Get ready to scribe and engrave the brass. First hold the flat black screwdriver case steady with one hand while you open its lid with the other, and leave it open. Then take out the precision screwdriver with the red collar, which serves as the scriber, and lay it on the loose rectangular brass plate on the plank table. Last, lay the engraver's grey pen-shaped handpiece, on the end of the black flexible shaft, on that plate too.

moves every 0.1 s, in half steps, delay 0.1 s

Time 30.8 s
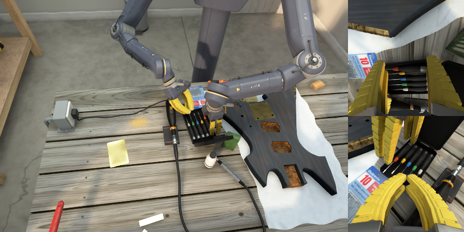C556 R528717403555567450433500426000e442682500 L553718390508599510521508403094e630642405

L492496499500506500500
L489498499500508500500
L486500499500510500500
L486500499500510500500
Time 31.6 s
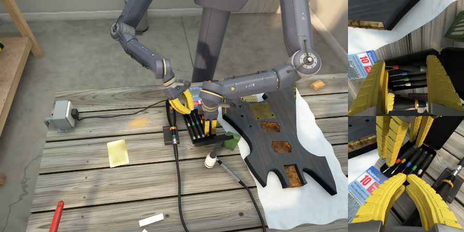C556 R528717403555567450433500426000e442682500 L548718389509599510510509401093e625642404

L493504498500504500500
L496504498
L499504498
hold
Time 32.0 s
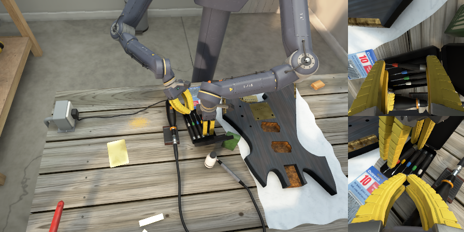C556 R528717403555567450433500426000e442682500 L547718389509599510509509401093e624643405

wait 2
L502500499
L502498496
L502496493
L501494492
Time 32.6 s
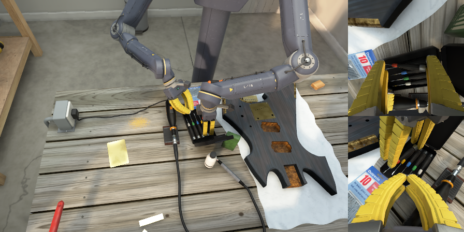C556 R528717403555567450433500426000e442682500 L547718389509599509509509401093e624643405

L502490493
L502482493
L505472496
L506462500500500500483
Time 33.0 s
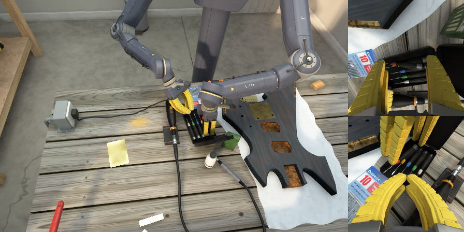C556 R528717403555567450433500426000e442682501 L548714387509599509509509401093e624640403

L511450504499504498500
R500504500 L517440504497506497466e515464487
R500500500503502503500 L527428498496510493500
R500492500504504505500 L537422495494516490460
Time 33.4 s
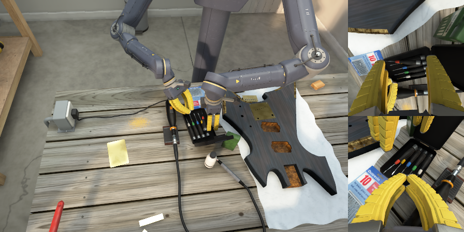C556 R528717403554567450432500426000e443681500 L552702388512599507505506400088e628632401

R499480498506506508500 L548420486493522488462
R499468498511508509507 L557424475491526486464
R502464496515512511500 L567436462493530488500
R506466492516516510510 L574448454495532488481
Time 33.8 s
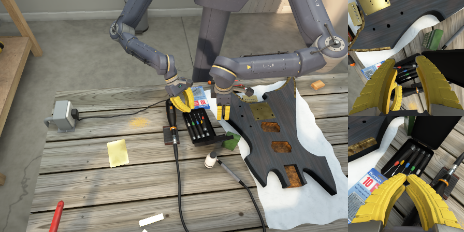C556 R528713403548573451429500430000e442680497 L561688384520598498490500401043e633621398

R514474483516520507500 L583464446495532488500e556482508
R523482475517526504508e521476435 L583472438497534490500e559496511
R528490468516530500500e507448418 L580482433498534491500
R530494464514534498503e497424406 L566488426498534491500
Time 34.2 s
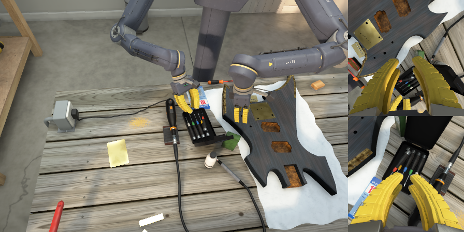C556 R531708399537580453418505443016e446676485 L578680373525596490466499406032e645616400

R527498461513536497500e504418405 L548500418498532494500
R530498461515536496503e519428414 L533508409499532498500
R530500461515536496500e531444425 L520518402500530500500
R532498463513534494500e542458436 L507524400500530503500
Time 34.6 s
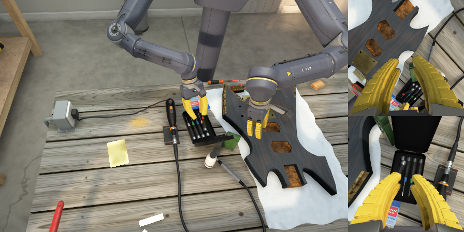C556 R538707390526585453406512470025e450658463 L589681352524596484443501418032e650622402

R530500464512534495500e547472447 L495530405500526503500
R527502467512532495500e549480456 L489532412500522503500
R522506471510524497500e542480462 L477534426500518503500
R516510476509518498500e531478469 L468534438498514504500
